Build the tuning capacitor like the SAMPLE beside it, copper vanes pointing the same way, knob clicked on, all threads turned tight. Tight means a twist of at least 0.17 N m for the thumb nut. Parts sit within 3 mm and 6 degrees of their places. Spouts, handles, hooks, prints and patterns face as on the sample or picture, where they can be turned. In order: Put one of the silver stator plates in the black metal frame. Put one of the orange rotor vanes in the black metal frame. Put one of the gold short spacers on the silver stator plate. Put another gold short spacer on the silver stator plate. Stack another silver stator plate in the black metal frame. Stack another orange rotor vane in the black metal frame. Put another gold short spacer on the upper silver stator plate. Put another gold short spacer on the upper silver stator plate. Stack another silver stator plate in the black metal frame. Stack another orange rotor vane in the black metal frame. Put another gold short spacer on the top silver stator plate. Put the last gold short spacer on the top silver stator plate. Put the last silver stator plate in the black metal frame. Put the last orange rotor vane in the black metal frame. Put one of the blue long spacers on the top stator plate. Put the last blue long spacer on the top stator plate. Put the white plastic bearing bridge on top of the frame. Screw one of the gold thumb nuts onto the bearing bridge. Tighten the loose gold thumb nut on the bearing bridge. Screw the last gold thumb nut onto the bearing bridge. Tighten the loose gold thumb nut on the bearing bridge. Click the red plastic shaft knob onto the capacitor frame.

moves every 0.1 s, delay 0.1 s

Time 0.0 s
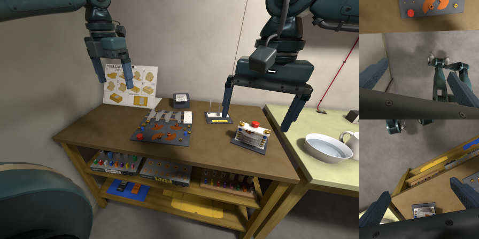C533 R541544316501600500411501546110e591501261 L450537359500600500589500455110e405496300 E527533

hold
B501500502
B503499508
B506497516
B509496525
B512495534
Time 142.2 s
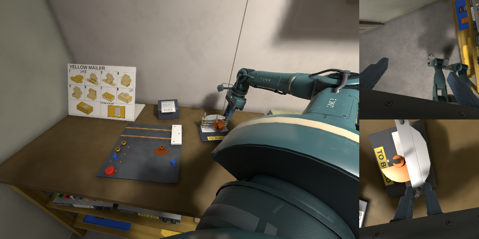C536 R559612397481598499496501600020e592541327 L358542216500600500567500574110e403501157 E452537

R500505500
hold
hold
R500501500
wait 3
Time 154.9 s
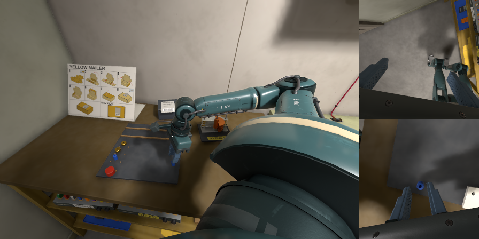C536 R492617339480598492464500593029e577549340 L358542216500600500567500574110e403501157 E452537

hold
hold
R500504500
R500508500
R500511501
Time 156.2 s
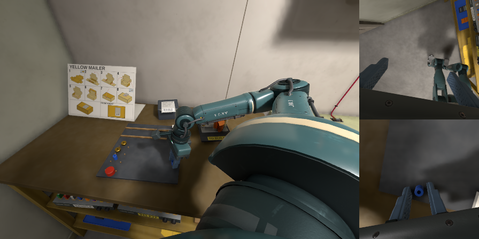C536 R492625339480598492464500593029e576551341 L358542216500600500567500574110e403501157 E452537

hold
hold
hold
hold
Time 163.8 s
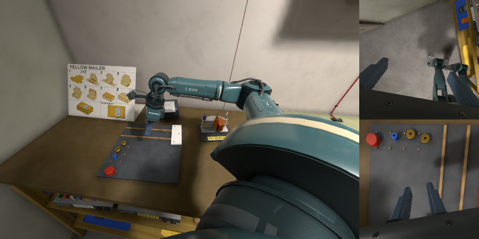C536 R459605360467594495484500599028e552556351 L358542216500600500567500574110e403501157 E452537

R453511477499503503500
R454513477500503503500
R456515477
R462517481500502501500
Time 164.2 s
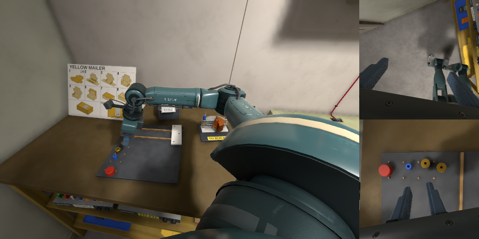C536 R440610351464593496488500599028e536562352 L358542216500600500567500574110e403501157 E452537

R470518485500501501500
R482516491
R492511496
R497506499
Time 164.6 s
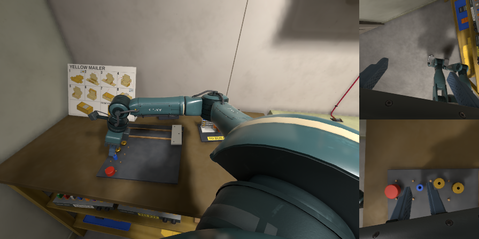C536 R431616346463593496489500599028e527566351 L358542216500600500567500574110e403501157 E452537

hold
hold
hold
R501504500
R501508500
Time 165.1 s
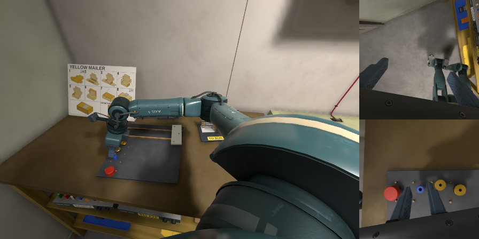C536 R431617346463593496489500599028e527566351 L358542216500600500567500574110e403501157 E452537

R501511500
R500511500
R500512499
R500511500
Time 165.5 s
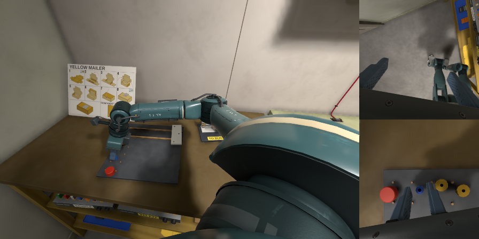C536 R431622346463593496489500599028e527568350 L358542216500600500567500574110e403501157 E452537

R500509500
R500505500
R500503500
hold
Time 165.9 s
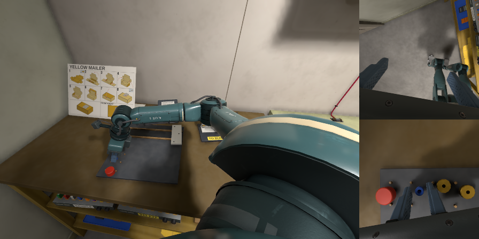C536 R431625346463593496489500599028e527569350 L358542216500600500567500574110e403501157 E452537

hold
R500500500500500500479
hold
hold
hold
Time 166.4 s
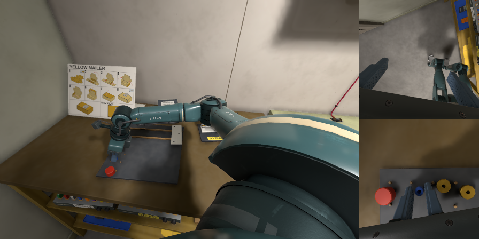C536 R431625346463593496489500599014e527569350 L358542216500600500567500574110e403501157 E452537

hold
hold
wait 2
R500491500
R503482501
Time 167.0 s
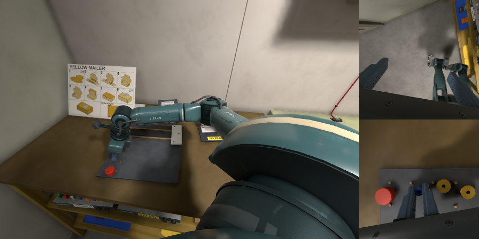C536 R431624346463593496489500599013e527569350 L358542216500600500567500574110e403501157 E452537

R514473506
R528470512
R540473517e540482504
R547479519e547481501
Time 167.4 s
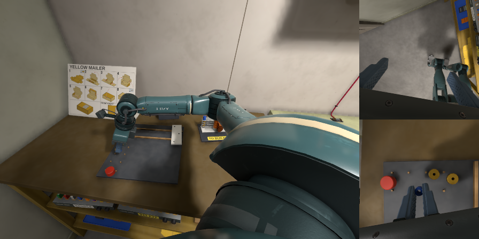C536 R442612350463593496489499599013e538563352 L358542216500600500567500574110e403501157 E452537

R550484520499501500500
R551488520
R551491520
R552492521
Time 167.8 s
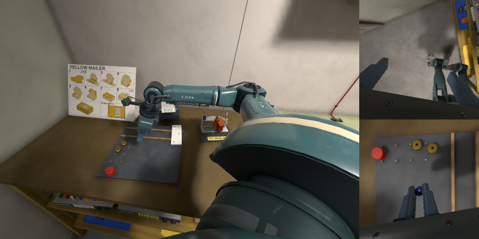C536 R463607359463593496490500600013e558556349 L358543216500600500567500574110e403501157 E452537

R552492521500501500500
R552492521
R551492521500501500500
R552492521500501499500
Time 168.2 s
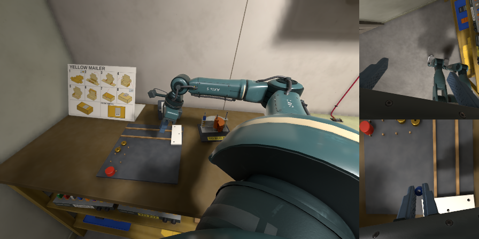C536 R485604368462593497492500600013e576549341 L358543216500600500567500574110e403501157 E452537

R552492521
R552492521
R551492521500501500500
R552492521
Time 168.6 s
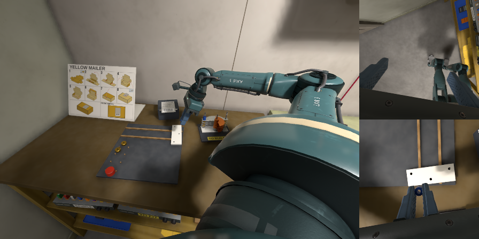C536 R507600377463593497493500600013e587542332 L358543216500600500567500574110e403501157 E452537

R552492521500501500500e517492482
R551493521
R551493521500501499500
R552494521500501499500
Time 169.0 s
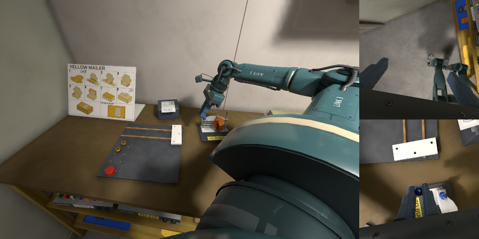C536 R529597385463593498494500600013e593538325 L358542216500600500567500574110e403501157 E452537

R552495521
R552496521
R546500518
R538503515
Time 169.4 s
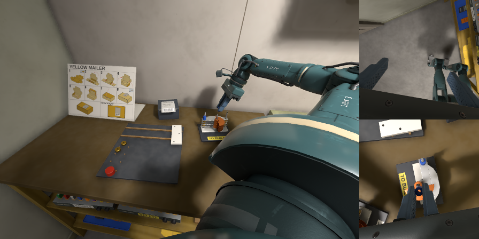C536 R551595394463593498495501600013e594537323 L358542216500600500567500574110e403501157 E452537

R525506510
R514508506
R505506503
hold
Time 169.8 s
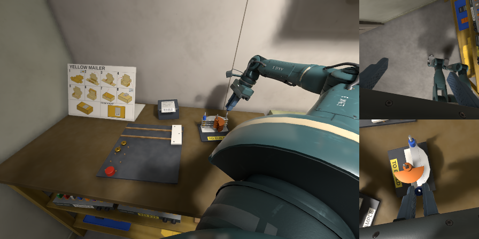C536 R558598396464593497495501600013e594538324 L358542216500600500567500574110e403501157 E452537

hold
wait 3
R500501500
R499503500500501500500
R499504500
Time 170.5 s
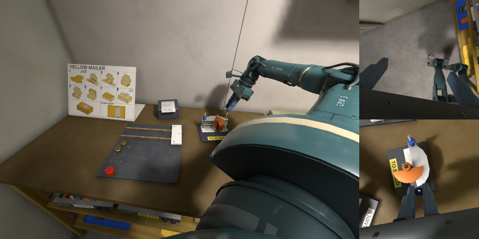C536 R558598397464593498495500600013e594538324 L358542216500600500567500574110e403501157 E452537

R500505500
R500506499
R500506500
R500505500
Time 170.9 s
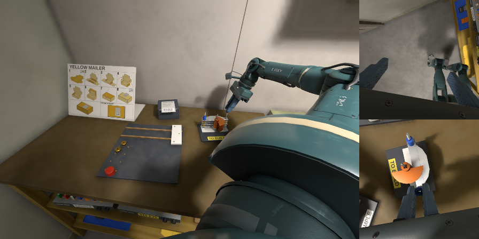C536 R558600396464593498495501600013e594538324 L358542216500600500567500574110e403501157 E452537

R500505500
R500506500
R500506500
R500506500
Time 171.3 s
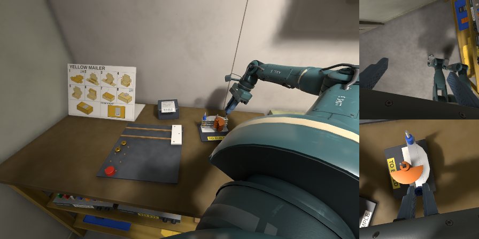C536 R558603396464593498495500600013e593538325 L358542216500600500567500574110e403501157 E452537

R500505500
R500505500
R500505500
R500506500
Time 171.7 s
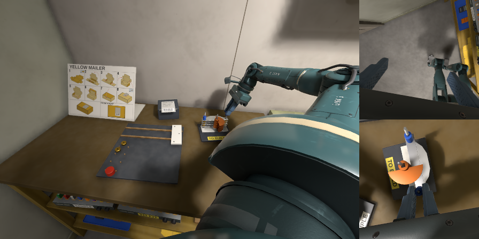C536 R558605396464593498495501600013e593538325 L358542216500600500567500574110e403501157 E452537

R500506500
R501506500
R501505500
R500505500
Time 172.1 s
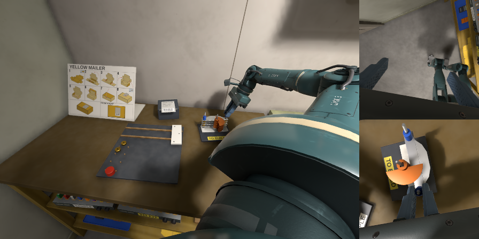C536 R558607396464593498495500600013e593539325 L358542216500600500567500574110e403501157 E452537

R500506500
R500506500
R500505500
R500503500
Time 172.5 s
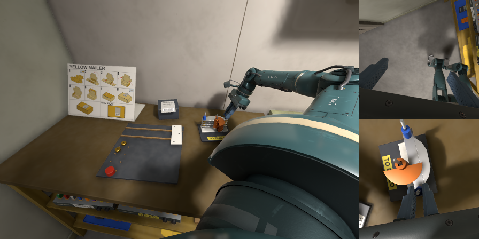C536 R558610396464593498495500600013e593539326 L358542216500600500567500574110e403501157 E452537

hold
hold
R500500500500500500510
R500499500500500500508
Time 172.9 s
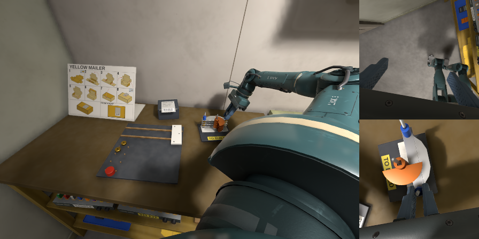C536 R558610396464593498495500600015e592539326 L358542216500600500567500574110e403501157 E452537

R500493500
R499484500
R496471499
R491463498500499500540e504500495
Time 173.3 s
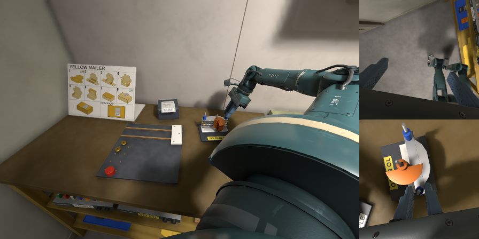C536 R557604396464593498495500600021e593538325 L358542216500600500567500574110e403501157 E452537

R475469494500493499540
R459481490500486499539
R454493488500478498500
R457498489501472497500
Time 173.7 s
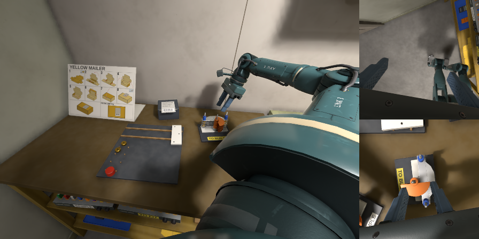C536 R543595393466594492477500597051e591540328 L358543216500600500567500574110e402501157 E452537

R459501489501469497500
R460503490501469497500
R460503490502469497500
R460504490503469498500
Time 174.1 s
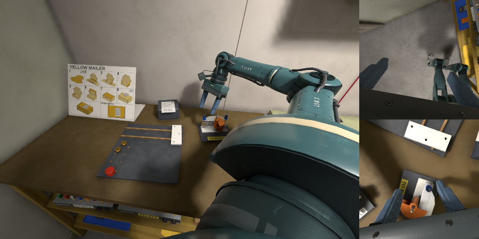C536 R526595389477595481437501577063e581545337 L358543216500600500567500574110e403501157 E452537

R461505490503469498500
R461508490503469498500
R462512491503469498500
R464516491503469499500
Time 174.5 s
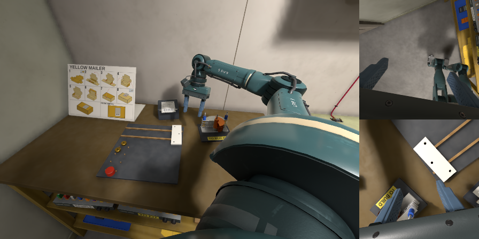C536 R509599385490597477409500541063e569551345 L358543216500600500567500574110e403501157 E452537

R467523491503470499500
R470530492503473499500
R478533494502481500500
R486532497501490500500
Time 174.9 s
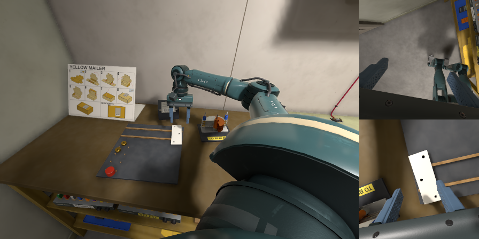C536 R497610381500598479400501504063e559556349 L358543216500600500567500574110e403501157 E452537

R494525499501496500500
R498516500
R500507500
hold
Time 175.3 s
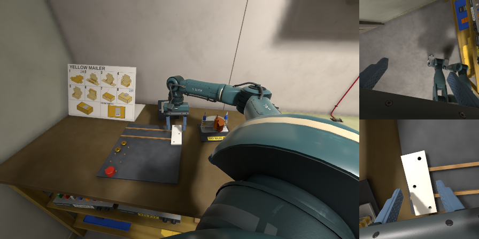C536 R496618381501598480400501500063e557559349 L358543216500600500567500574110e403501157 E452537

hold
hold
R500504500
R500508500
R500511500
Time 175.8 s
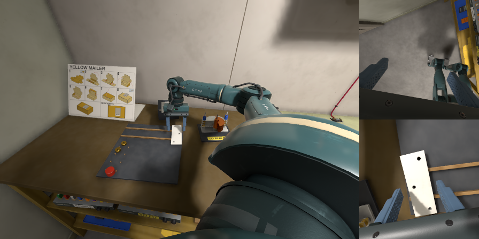C536 R495619381501598480400501501063e557559349 L358543216500600500567500574110e403501157 E452537

R500512500e500500500
R500512500
R500511500
R500508500
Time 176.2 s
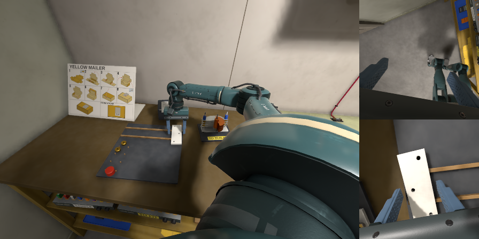C536 R495624381501598480400501501063e556559349 L358542216500600500567500574110e403500157 E452537

R500506500
hold
hold
R500500500500500501475
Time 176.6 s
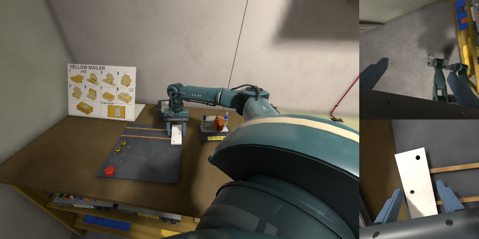C536 R495625381501598480400501501063e556560349 L358542216500600500567500574110e403500157 E452537

hold
hold
hold
hold
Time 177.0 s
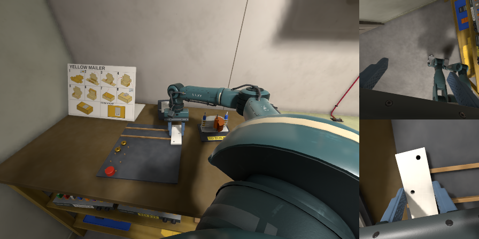C536 R495625381500598480400500501049e556560349 L358542216500600500567500574110e403500157 E452537

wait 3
R500492500
R501483500
R503469501500503500500
R507458502500509500500
